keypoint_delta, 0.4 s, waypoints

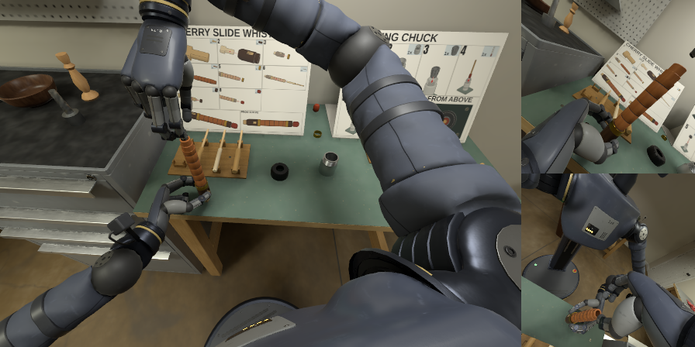R -131 223 281, -8 100 1, -11 0 -99, 29, tips 15 25 124, 24 69 125, 6 69 125, -10 40 66, -22 39 59. L -142 424 283, 80 28 53, 55 0 -83, 24, tips 15 -27 124, 24 -66 125, 6 -67 125, -10 -43 56, -22 -42 51. Base. Camera 1333, 0 79 62, 100 0 0

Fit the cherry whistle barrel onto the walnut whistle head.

R483511504518501493519501502t500501500i500500500m500500500r500500500l500500500 L500500500493500512509499488t501491498i500504499m500504498r500501500l500500501 B500500500
